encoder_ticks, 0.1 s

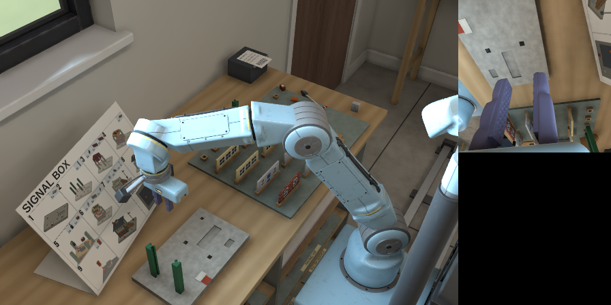R joints -37 30 -1 71 -28 95 97, 511 332 194, 0 0 -100, 100 0 0, 24. Torso joints 403. Base. Camera -74 863 1062, 43 -60 -68, -82 -58 0
1626,2387,2035,2854,1728,3130,3153,24,403,0,0,2048

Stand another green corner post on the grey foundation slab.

1682,2357,2024,2909,1746,3098,3106,24,403,0,0,2048
